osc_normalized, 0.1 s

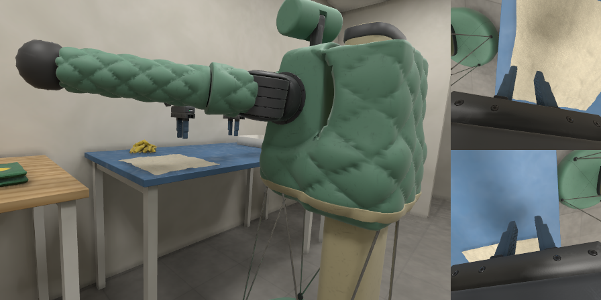R 533 -114 943, -1 0 -100, -100 -1 1, 30. L 517 207 943, 0 0 -100, 100 0 0, 30. Base. Camera -373 814 1040, 71 -69 -14, -69 -72 4

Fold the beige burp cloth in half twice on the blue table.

[0.000, 0.000, 0.000, 0.000, 0.000, 0.000, 0.45, -0.001, 0.002, 0.000, 0.000, 0.000, 0.000, 0.45, -0.026, 0.145, -0.001]
